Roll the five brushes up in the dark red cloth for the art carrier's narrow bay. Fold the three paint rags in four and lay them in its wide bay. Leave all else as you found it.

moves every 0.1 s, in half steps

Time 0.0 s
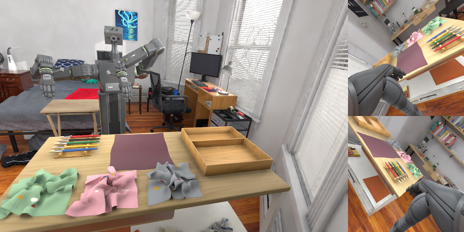C522 R334579485500600500553500415081t513490603i518589604m503590605r489590602l476588586e272568551 L425579516500600500446500584080t513510603i518411604m503410605r489410602l476412586e469503576

R500498502 L500498502
B503501498
B511505493
L502500502 B522510486
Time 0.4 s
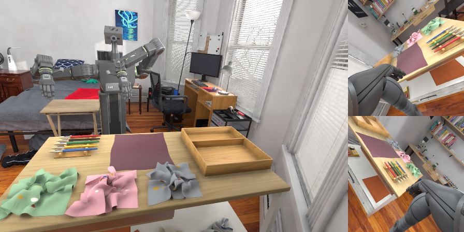C522 R334578485501600500552500415081t513490603i518589604m503590605r489590602l476588586e273567550 L425579514500600500448500585080t513510603i518411604m503410605r489410602l476412586e470503574

B534515479
B544519473
B552522468
B558524464
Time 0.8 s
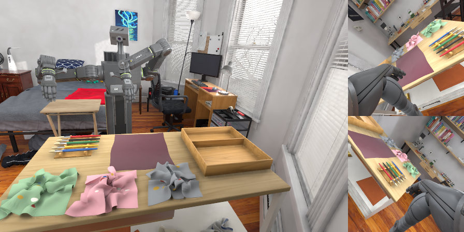C522 R342578477500600500545500411081t513490603i518589604m503590605r489590602l476588586e284567548 L435579499500600500454500589080t513510603i518411604m503410605r489410602l476412586e483503557

B562526461
R500500502 B564527460
B564526460
B561525462
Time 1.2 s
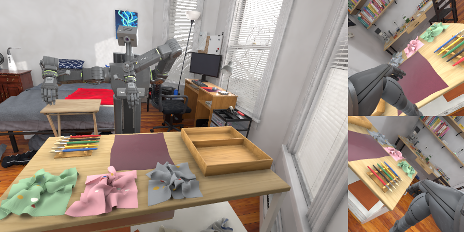C522 R350579465500600500535500406081t513490603i518589604m503590605r489590602l476588586e300567543 L445580476500600500465500594080t513510603i518411604m503410605r489410602l476412586e499503530

B556523465
B549521469
B540517475
B530513481
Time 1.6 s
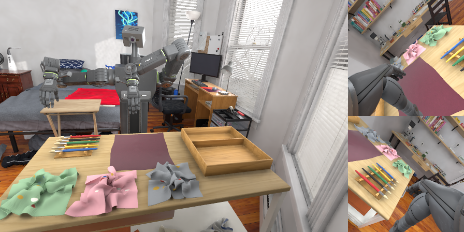C522 R355579456500600500527500404081t513490603i518589604m503590605r489590602l476588586e313568538 L451580459500600501473499596080t513510603i518411604m503410605r489410602l476412586e509503506

B518508488
hold
hold
hold
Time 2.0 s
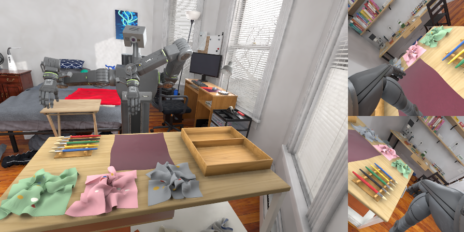C522 R355579456500600500526500403081t513490603i518589604m503590605r489590602l476588586e316568536 L451579457500600500474500597080t513510603i518411604m503410605r489410602l476412586e511503501

hold
hold
hold
hold
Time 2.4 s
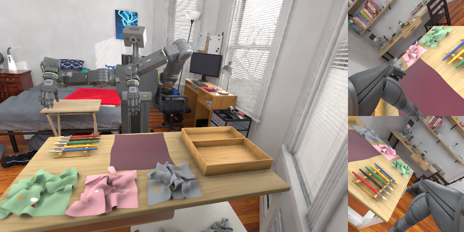C522 R355579455500600500526500403081t513490603i518589604m503590605r489590602l476588586e315567536 L451580457500600501474500597080t513510603i518411604m503410605r489410602l476412586e511503501

hold
hold
R502492502e500492498 L502492502e500494498
R502482502e500482498 L502482502e500484498
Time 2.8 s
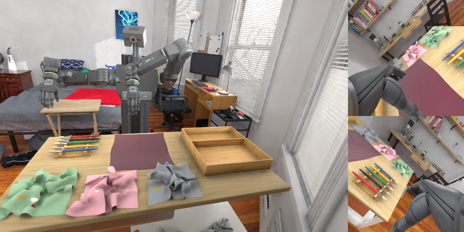C522 R355578455500600500526500403081t513490603i518589604m503590605r489590602l476588586e315567536 L451579457500600500474500597080t513510603i518411604m503410605r489410602l476412586e511503501

R502468502e500468500 L502468502e500470498
R501454504e500456500 L501456504e498456498
R501442504e500446498 L501442504e498446500
R500430502e499442494 L500432502e501440504
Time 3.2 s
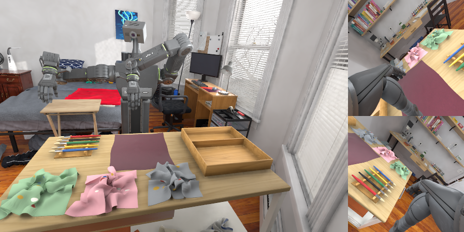C522 R355571455500600500526500403081t513490603i518589604m503590605r489590602l476588586e315561536 L451571457500600500474500597080t513510603i518411604m503410605r489410602l476412586e511497501

R502430502e499440494 L502430502e501442504
R502438502e499444496 L502438502e500444502
R502444502e500446500 L502444502e500446500
R501446504e500446500 L500446502e498446498
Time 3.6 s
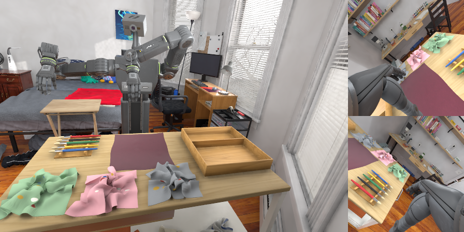C522 R355560455500600500526500403081t513490603i518589604m503590605r489590602l476588586e315552535 L451561457500600500474500597080t513510603i518411604m503410605r489410602l476412586e512488502

R501442504e500444500 L501444504e500446498
R501444504e500446500 L501446504e498446498
R502444502e500444500 L503444504e500446500
R502448502e500448500 L502448502e498448498
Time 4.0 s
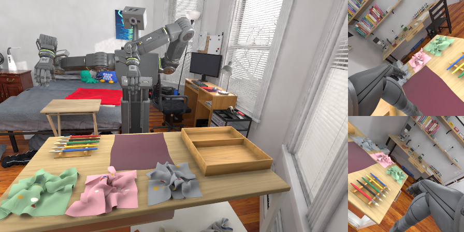C522 R355551455500600500526500403081t513490603i518589604m503590605r489590602l476588586e315543535 L451552457500600500474500597080t513510603i518411604m503410605r489410602l476412586e512479502

R502446502e500446500 L502446502e500448498
R501446504e500448500 L502446502e498446498
R501444504e500446500 L501444504e498446498
R501444504e500446500 L501444504e498446500
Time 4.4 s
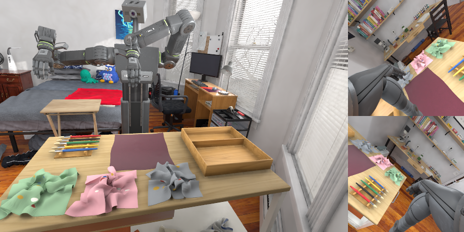C522 R355543455500600500526500403081t513490603i518589604m503590605r489590602l476588586e315534535 L451544457500600500474500597080t513510603i518411604m503410605r489410602l476412586e512470502

R503446504e500448500 L501446504e498448498
R502446502e500448500 L502446502e498448498
R502444502e500446500 L502444502e500446498
R500446502e500444502 L502448502e498446498
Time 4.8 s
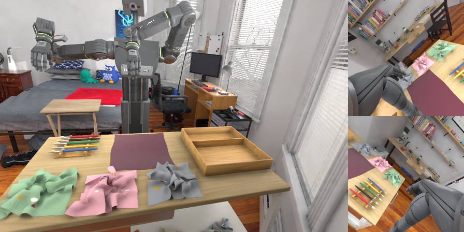C522 R355534455500600500526500403081t513490603i518589604m503590605r489590602l476588586e315525535 L451535457500600500474500597080t513510603i518411604m503410605r489410602l476412586e512461502

R501454504e501446504 L503454504e497448494
R501466504e501458506 L501468504e495460495
R503480504e501474504 L501480504e497476494
hold
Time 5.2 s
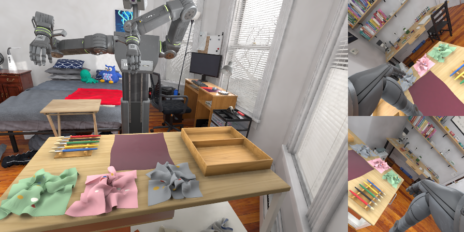C522 R355529455500600500526500403081t513490603i518589604m503590605r489590602l476588586e315518536 L451530457500600500474500597080t513510603i518411604m503410605r489410602l476412586e511454501

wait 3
L503498504
L501500504
L497504505500504502500
L489510506503508504500e510518486
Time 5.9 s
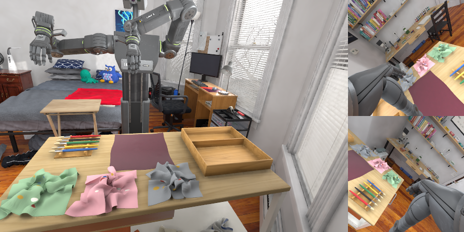C522 R355529455500600500526500403081t513490603i518589604m503590605r489590602l476588586e315518536 L451530457500600500475500597080t513510603i518411604m503410605r489410602l476412586e511454501

L481516510505514507500e518534476
L474522513506520511500e525548469
L468528516507524515500e530562464
L463532517506528519500e535578459
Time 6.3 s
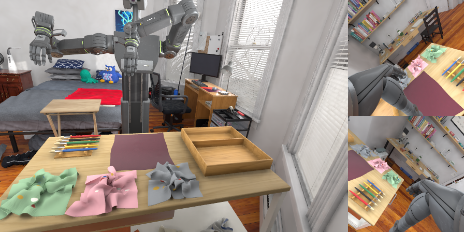C522 R355529455500600500526500403081t513490603i518589604m503590605r489590602l476588586e315518536 L447533458495600504484495599080t513510603i518411604m503410605r489410602l476412586e515460496

L457532520506530523500e541594456
L455530521505532528500e545612457
L455528521504530532500e548630461
L458526516501528536500e551644470
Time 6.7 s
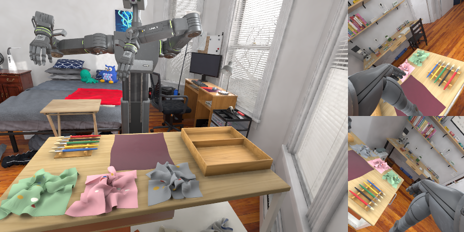C522 R355529455500600500526500403081t513490603i518589604m503590605r489590602l476588586e315518536 L439538461483598509503491600080t513510603i518411604m503410605r489410602l476412586e522477489

L465524511497526539500e552654482
L475522507494520542500e548670495
L488520500490514543500e547676514
L504522491487506541500e543684533
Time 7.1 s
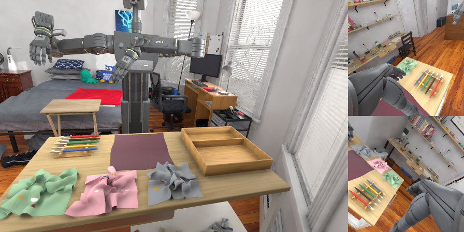C522 R355529455500600500526500403081t513490603i518589604m503590605r489590602l476588586e315517536 L433542462462592510517496598080t513510603i518411604m503410605r489410602l476412586e530503488

L521528484485498537500e545686555
L541536480484488534500e539684576
L561548478483480528500e532676598
L580560479483472519500e527664615
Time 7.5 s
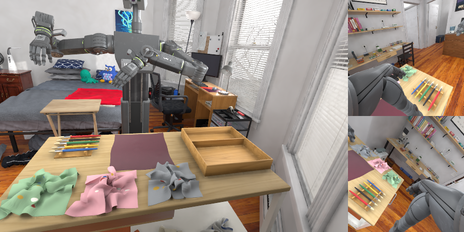C522 R355529455500600500526500403081t513490603i518589604m503590605r489590602l476588586e315518536 L437547459445583501513508599080t513510603i518411604m503410605r489410602l476412586e536533498

L597572484484468511500e523648632
L611584494486464501500e517628645
L621594506488462492500e514608654
L630600519490462481500e511586659
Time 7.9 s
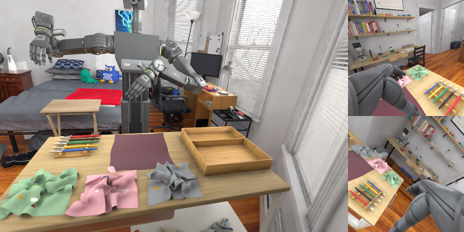C522 R355529455500600500526500403081t513490603i518589604m503590605r489590602l476588586e315518536 L454559456443581484494516599080t513510603i518411604m503410605r489410602l476412586e540555521

L634602532493462475500e507566659
L633600546496466468500e507546657
L629594559499470464500e505528650
L623586569501474459500e504512640
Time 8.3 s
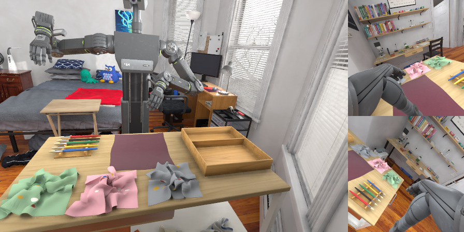C522 R355529455500600500526500403081t513490603i518589604m503590605r489590602l476588586e315518536 L476576461460587472478521595080t513510603i518411604m503410605r489410602l476412586e542564547

L615574572504478457500e503498628
L605564574504482458500e503488615
L595552572507486460500e503482601
L582542568507490462500e502480585
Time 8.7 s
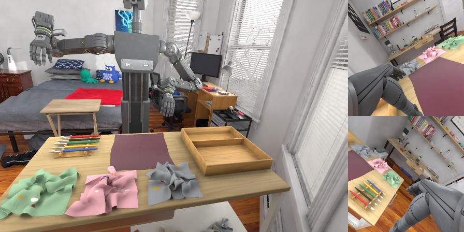C522 R355529455500600500526500403081t513490603i518589604m503590605r489590602l476588586e315517536 L495588473485594471473525593080t513510603i518411604m503410605r489410602l476412586e543563567

L568532561506492466500e503480571
L554524551507496472500e502480557
L542516541506498477500e502482542
L532510529505498483500e500488531
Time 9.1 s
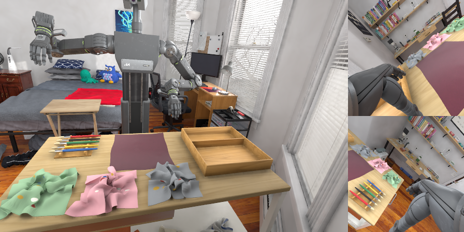C522 R355529455500600500526500403081t513490603i518589604m503590605r489590602l476588586e315517536 L505592482502597474474526593080t513510603i518411604m503410605r489410602l476412586e543559577

L520506519502498489500
hold
hold
hold
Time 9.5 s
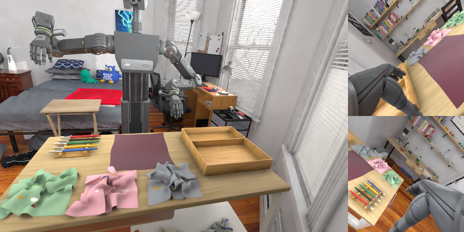C522 R355529455500600500526500403081t513490603i518589604m503590605r489590602l476588586e315517536 L508593484507597475475526593080t513510603i518411604m503410605r489410602l476412586e543558580

hold
R500500500
R502506498500502500500
R502516491502504498500e501508494
R505530483501506496500e502514489
R505544475501510496500e503522483
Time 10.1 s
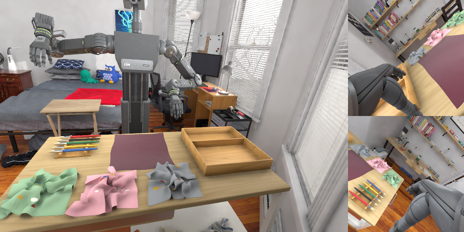C522 R355531454501600501524500403081t513490603i518589604m503590605r489590602l476588586e316518535 L508593484507597475475526593080t513510603i518411604m503410605r489410602l476412586e543558580

R510560468503512495500e502526479
R515574463503514493500e505530475
R521586459503514493500e507534472
R527596458503514495500e508536468
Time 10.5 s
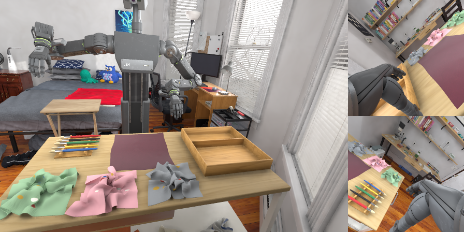C522 R357542448505600503517502401081t513490603i518589604m503590605r489590602l476588586e316523531 L508593484507597475475526593080t513510603i518411604m503410605r489410602l476412586e543558580

R535606461502512498500e510538466
R544614465502510500500e511538463
R553618470e513538461
R561620476e513536461
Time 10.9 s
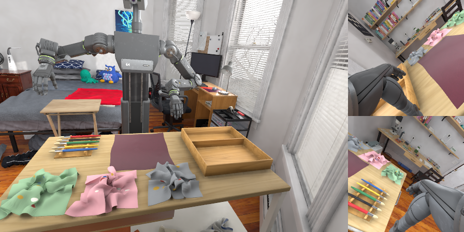C522 R364560442506600504511504401081t513490603i518589604m503590605r489590602l476588586e318529525 L508593484507597475475526593080t513510603i518411604m503410605r489410602l476412586e543558580

R566618486498500502500e515534461
R568614495496498503500e515530463
R568608506497494505500e515526463
R568600514495490505500e514524467
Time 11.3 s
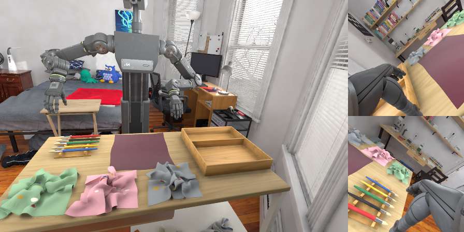C522 R374580440504600504511503401081t513490603i518589604m503590605r489590602l476588586e320533519 L508593484507597475475526593080t513510603i518411604m503410605r489410602l476412586e543558580

R565592520494486503500e513520471
R559582524494486503500e511516473
R552572527496486503500e509510474
R544560528496486503500e506506479
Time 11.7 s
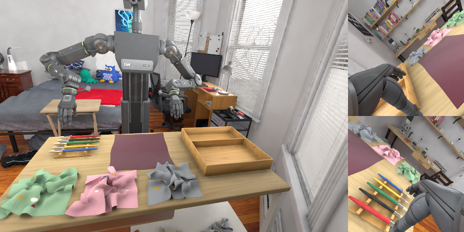C522 R384594443501600501519501402081t513490603i518589604m503590605r489590602l476588586e322536514 L508593484507597475475526593080t513510603i518411604m503410605r489410602l476412586e543558580

R533548526498488502500e505504483
R527536524498490500500e504502487
R517524517498492500500e502500491
hold
